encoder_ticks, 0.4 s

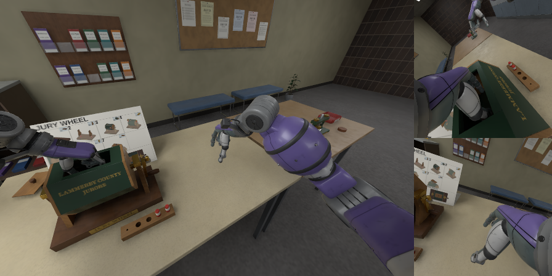R joints 67 41 -29 115 -132 88 -133, 532 -154 1021, 0 26 -97, 100 2 0, 48, tips 15 4 125, 15 91 125, 6 44 74, -10 41 66. L joints 114 55 -96 74 124 -64 -65, 564 265 989, 4 1 -100, -27 96 0, 28, tips 16 -17 124, 15 -77 125, 6 -43 74, -10 -40 66. Torso joints 449. Base. Head -15 35. Camera 164 -22 1351, 79 -21 -57, -25 -97 0
2811,2513,1717,3360,549,3051,530,48,15,4,125,15,91,125,6,44,74,-10,41,66,3349,2674,952,2888,3458,1323,1304,28,16,-17,124,15,-77,125,6,-43,74,-10,-40,66,449,0,0,2048,1882,2447

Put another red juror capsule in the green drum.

2811,2513,1717,3360,549,3051,530,48,15,4,125,15,91,125,6,44,74,-10,41,65,3393,2679,974,2898,3450,1272,1344,28,16,-18,124,16,-77,125,6,-44,74,-10,-40,66,449,0,0,2048,1882,2447
